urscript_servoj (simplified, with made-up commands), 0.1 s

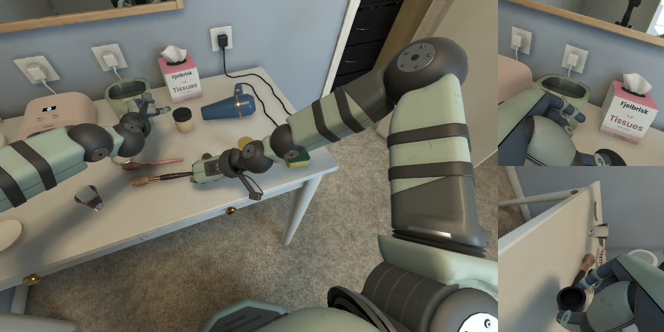R joints 123 31 33 120 -8 14 -112, 495 -38 34, 55 11 -83, 4 99 16, 15, tips 13 21 104, 13 59 105, 6 38 53, -8 35 48. L joints 104 23 66 87 22 40 21, 697 19 140, 56 -71 -42, -79 -61 -1, 30, tips 12 -10 104, 13 -69 105, 5 -36 62, -8 -34 56. Torso joints 577. Camera 124 -27 542, 57 -22 -79, -36 -93 0
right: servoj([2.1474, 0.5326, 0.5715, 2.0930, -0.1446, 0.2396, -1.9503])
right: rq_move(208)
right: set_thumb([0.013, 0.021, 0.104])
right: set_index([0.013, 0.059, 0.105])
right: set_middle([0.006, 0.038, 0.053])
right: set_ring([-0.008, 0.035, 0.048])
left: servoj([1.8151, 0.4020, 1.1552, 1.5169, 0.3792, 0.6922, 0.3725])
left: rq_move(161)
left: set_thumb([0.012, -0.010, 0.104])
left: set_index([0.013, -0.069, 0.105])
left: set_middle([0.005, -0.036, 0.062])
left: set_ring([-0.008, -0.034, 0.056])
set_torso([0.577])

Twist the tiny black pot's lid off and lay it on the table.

right: servoj([2.1188, 0.5875, 0.6059, 2.0972, -0.1372, 0.2655, -1.6897])
right: rq_move(254)
right: set_thumb([0.014, 0.032, 0.102])
right: set_index([0.014, 0.048, 0.103])
right: set_ring([-0.008, 0.036, 0.047])
left: set_middle([0.005, -0.037, 0.062])
left: set_ring([-0.008, -0.034, 0.057])
